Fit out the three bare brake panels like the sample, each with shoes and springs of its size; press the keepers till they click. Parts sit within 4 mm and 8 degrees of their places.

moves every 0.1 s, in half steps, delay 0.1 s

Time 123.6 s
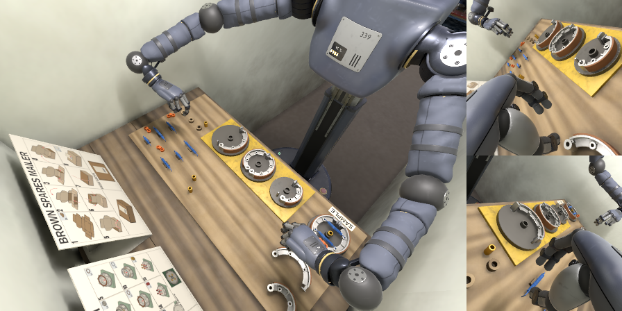C556 R452665412514597481591479463031t515524624i524570625m507570626r490540566l479539559e483603469 L546666288484598511547517413036t515479624i523428625m506428626r490460566l478461559e621626308

L506510498497454493500
L511510489497456493500
L516512485498462494500
L514510486499470496500
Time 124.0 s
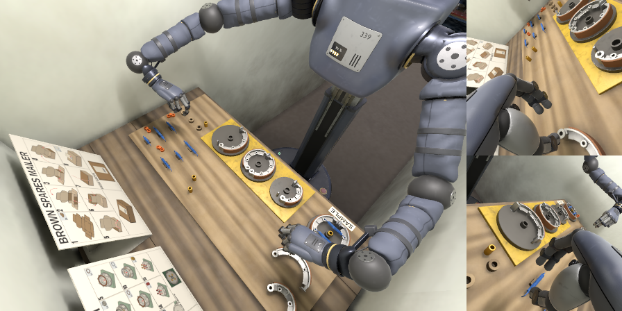C556 R452665412514597481591479463031t515524624i524570625m507570626r490540566l479539559e483604469 L548668287487599503574512433036t515479624i523428625m506428626r490460566l478461559e632632311

L511506489500480496500
L504504494501490497500
L501502497
hold
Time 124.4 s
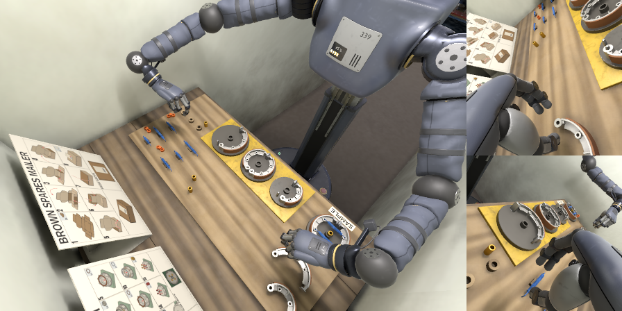C556 R452665412514597481591479463031t515524624i524570625m507570626r490540566l479539559e483604469 L550670284489599502582510443036t515479624i523428625m506428626r490460566l478461559e636633312

hold
Le496506506
Le482522520
Le468534532
Le461536537
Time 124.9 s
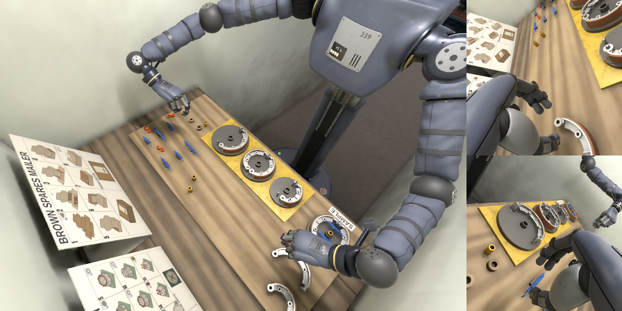C556 R452665412514597481591480463031t515524624i524570625m507570626r490540566l479539559e483603469 L550670284489599502582510443036t515479624i523428625m506428626r490460566l478461559e635635313

Le456532537
Le455526537
Le452522536
Le453518534
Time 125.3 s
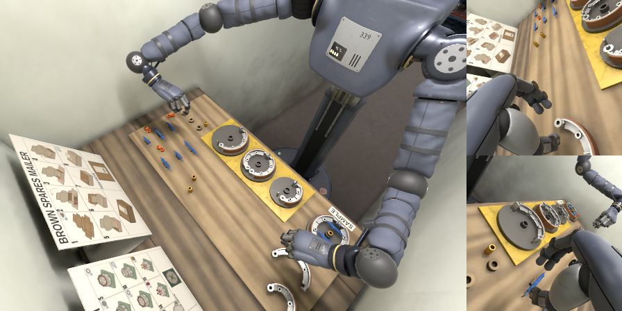C556 R452665412514597481591479463031t515524624i524570625m507570626r490540566l479539559e483603469 L550670284489599502582510443036t515479624i523428625m506428626r490460566l478461559e626642321

hold
hold
hold
L508502493497490499500
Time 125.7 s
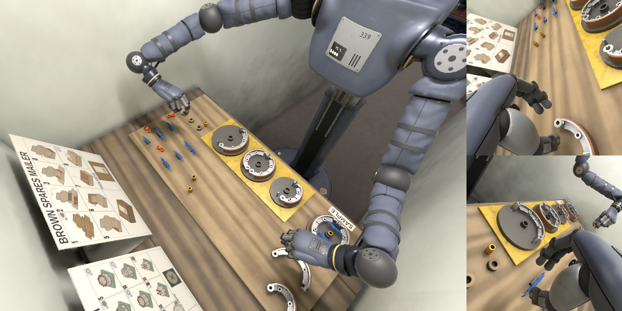C556 R452665412514597481591479463031t515524624i524570625m507570626r490540566l479539559e483604469 L550670285489599502582510443036t515479624i523428625m506428626r490460566l478461559e620644326

L516508485499480496500
L523514478500472494500
L529518469500464494500
L533524463502458493500e516514518
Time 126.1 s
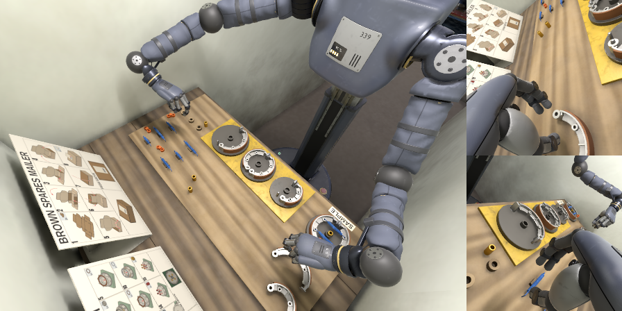C556 R452665412514597481591479463031t515524624i524570625m507570626r490540566l479539559e483604469 L553671282491600500589507454036t515479624i523428625m506428626r490460566l478461559e622646327

L532528462502456493500
L530528467502458493500
L525526471502464493500
L520526479500472496500
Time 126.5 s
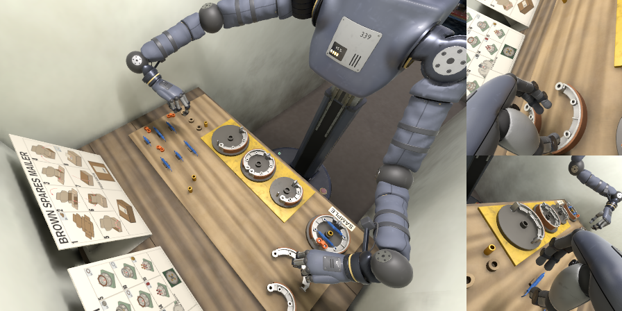C556 R452665412514597481591479463031t515524624i524570625m507570626r490540566l479539559e483603469 L559677274497600499599503484036t515479624i523428625m506428626r490460566l478461559e626648330

L512526487500482496500
L506516493501490497500
L501506497
hold
